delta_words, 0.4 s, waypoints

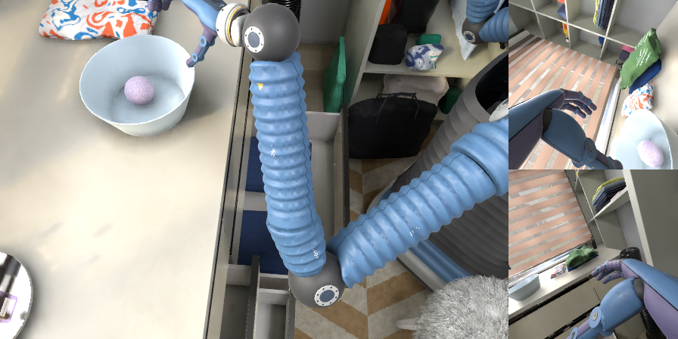R 426 639 1011, -70 36 -62, -68 -9 72, 116, tips 15 -27 139, 23 111 142, 6 111 142, -11 111 137. L -154 561 587, -65 74 17, 44 55 -72, 97, tips 15 15 142, 23 -97 142, 6 -98 142, -11 -98 138. Camera 1743, -2 88 47, 100 2 0

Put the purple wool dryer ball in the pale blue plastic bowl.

done
